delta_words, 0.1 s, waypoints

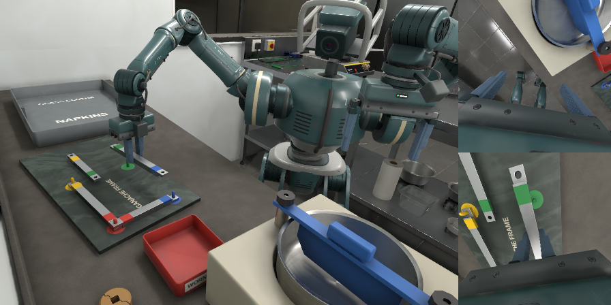R -234 423 751, -2 100 0, 64 1 77, 19. L 294 235 505, 0 100 0, -98 0 20, 110. Base. Camera 498, 3 46 89, 100 -7 0

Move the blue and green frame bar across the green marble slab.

R right 23 down 3 near 13 cw 2 tipright 1 close 19 L right 0 B500500500
